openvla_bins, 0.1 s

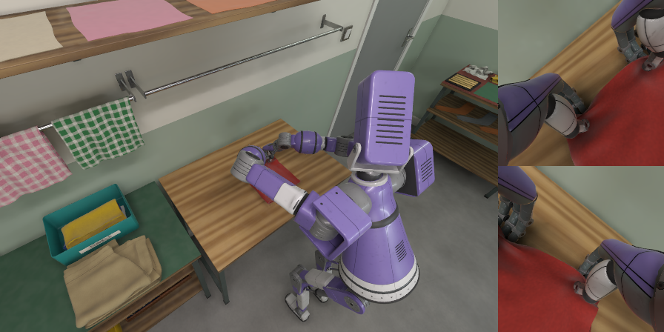R 112 -32 1408, 5 72 69, -62 -52 59, 3, tips 17 42 121, 21 60 124, 5 60 124, -13 58 122. L 4 38 1343, 5 73 68, 54 56 -63, 13, tips 16 -36 123, 21 -63 125, 4 -63 125, -13 -63 121. Base. Camera 1052, 2 -66 -75

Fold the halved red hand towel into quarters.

128 128 128 127 128 128 0 128 129 128 128 127 128 128 128 128 128 127 128 129 128 128 127 128 128 21 129 122 126 128 131 127 128 130 128 128 129 128 128 128 128
